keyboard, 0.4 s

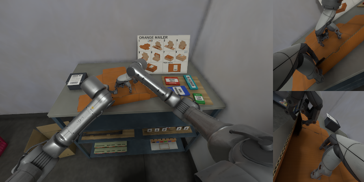R -93 552 582, 0 100 2, -98 0 19, 57, tips 10 1 134, 14 100 135, 7 47 79, -11 44 70. L -176 519 465, 0 100 0, 12 1 -99, 8, tips 16 -30 122, 19 -61 122, 7 -48 69, -11 -46 62. Base. Head -19 44. Camera 1409, 0 69 73, 100 0 0

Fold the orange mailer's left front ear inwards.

R> x3 thumb 0 2 0 index 0 -1 0 L> a47 r29 w10 i1 e6 l1 z16 thumb -1 8 0 index -1 -11 2 middle 0 1 9 ring 0 2 7
